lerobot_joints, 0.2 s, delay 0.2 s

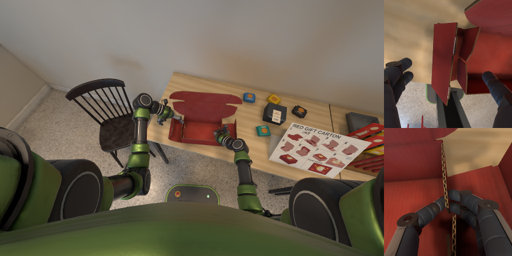R joints 0 -14 92 57 -49 45, 519 -153 826, 73 -1 -69, -1 -100 0, 0, tips 0 -7 145, 12 8 146, -12 7 146. L joints 6 5 99 51 -100 93, 509 152 925, 9 -18 -98, -1 -98 18, 110, tips 0 64 145, 12 -63 147, -12 -63 147. Torso joints 715. Base. Camera 93 5 1700, 45 3 -89, 7 -100 0
{"right_j1.pos": 0.0, "right_j2.pos": -13.7, "right_j3.pos": 92.4, "right_j4.pos": 57.2, "right_j5.pos": -48.9, "right_j6.pos": 45.0, "right_grip.pos": 0, "right_thumb_x.pos": 0.0, "right_thumb_y.pos": -7.3, "right_thumb_z.pos": 145.0, "right_index_x.pos": 11.5, "right_index_y.pos": 7.9, "right_index_z.pos": 146.0, "right_middle_x.pos": -11.5, "right_middle_y.pos": 7.3, "right_middle_z.pos": 146.3, "left_j1.pos": 5.5, "left_j2.pos": 5.1, "left_j3.pos": 98.8, "left_j4.pos": 51.3, "left_j5.pos": -99.6, "left_j6.pos": 93.4, "left_grip.pos": 87, "left_thumb_x.pos": 0.0, "left_thumb_y.pos": 64.0, "left_thumb_z.pos": 145.3, "left_index_x.pos": 11.5, "left_index_y.pos": -63.1, "left_index_z.pos": 146.6, "left_middle_x.pos": -11.5, "left_middle_y.pos": -63.0, "left_middle_z.pos": 146.6, "t1.pos": 714.7, "forward.pos": 0.0, "left.pos": 0.0, "turn_left.pos": 0.0}

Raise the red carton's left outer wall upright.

{"right_j1.pos": 0.0, "right_j2.pos": -14.2, "right_j3.pos": 90.0, "right_j4.pos": 61.4, "right_j5.pos": -46.5, "right_j6.pos": 39.0, "right_grip.pos": 0, "right_thumb_x.pos": 0.0, "right_thumb_y.pos": 6.7, "right_thumb_z.pos": 138.4, "right_index_x.pos": 11.5, "right_index_y.pos": -1.3, "right_index_z.pos": 141.6, "right_middle_x.pos": -11.5, "right_middle_y.pos": -5.1, "right_middle_z.pos": 141.4, "left_j1.pos": 4.8, "left_j2.pos": 7.6, "left_j3.pos": 82.2, "left_j4.pos": 52.5, "left_j5.pos": -93.3, "left_j6.pos": 85.4, "left_grip.pos": 87, "left_thumb_x.pos": 0.0, "left_thumb_y.pos": 64.2, "left_thumb_z.pos": 145.1, "left_index_x.pos": 11.5, "left_index_y.pos": -63.0, "left_index_z.pos": 146.3, "left_middle_x.pos": -11.5, "left_middle_y.pos": -62.6, "left_middle_z.pos": 146.5, "t1.pos": 713.9, "forward.pos": 0.1, "left.pos": 0.0, "turn_left.pos": 0.0}
